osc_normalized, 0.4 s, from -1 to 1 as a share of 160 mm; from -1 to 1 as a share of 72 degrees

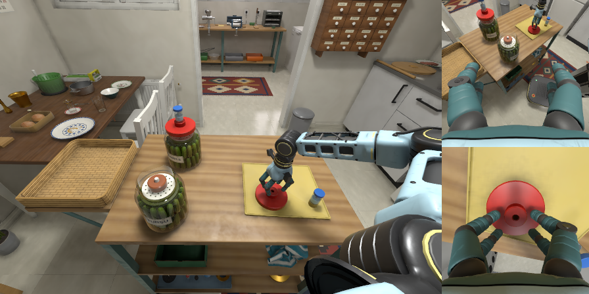R 387 -428 73, 1 0 -100, -24 -97 0, 46, tips 18 -31 131, 19 31 131, -19 31 131, -19 -31 131. L 406 286 426, 19 -77 -60, -96 -26 3, 112, tips 19 66 131, 19 -66 131, -19 -66 131, -19 66 131. Base. Head -31 41. Camera 127 -23 652, 64 -40 -66, -52 -86 1

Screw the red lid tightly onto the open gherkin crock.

[0.007, -0.002, -0.131, -0.002, 0.003, -0.001, 0.19, 0.000, 0.000, 0.000, 0.000, 0.000, 0.000, 0.000, 0.000, 0.000, 0.000, 0.000, 0.000, 0.000, 0.000, 0.000, 0.000, 0.000, 0.000, -1.00, 0.000, 0.000, 0.000, 0.000, 0.000, 0.000, 0.000, 0.000, 0.000, 0.000, 0.000, 0.000, 0.000, 0.000, 0.000, 0.000, 0.000]
